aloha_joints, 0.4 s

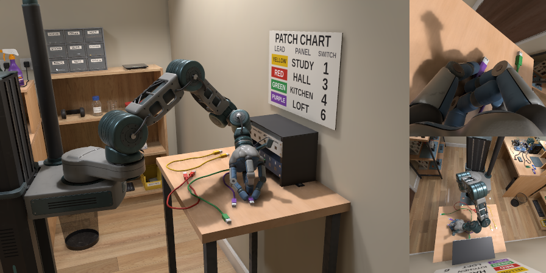R joints 38 -64 51 93 67 46 167, 551 -185 867, -10 -76 -64, -99 13 0, 8, tips 0 -9 160, -15 0 130, 0 18 160, 23 0 97. Torso joints 563. Base. Camera 233 -1149 1372, 18 94 -30, 98 -20 -4
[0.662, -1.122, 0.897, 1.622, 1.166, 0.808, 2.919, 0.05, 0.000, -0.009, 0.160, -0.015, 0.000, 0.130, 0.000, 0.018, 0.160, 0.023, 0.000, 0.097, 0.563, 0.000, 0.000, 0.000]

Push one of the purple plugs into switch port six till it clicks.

[0.664, -1.122, 0.900, 1.623, 1.162, 0.809, 2.922, 0.00, 0.000, -0.017, 0.155, -0.018, 0.000, 0.127, 0.000, -0.001, 0.151, 0.024, 0.000, 0.098, 0.563, 0.000, 0.000, 0.000]
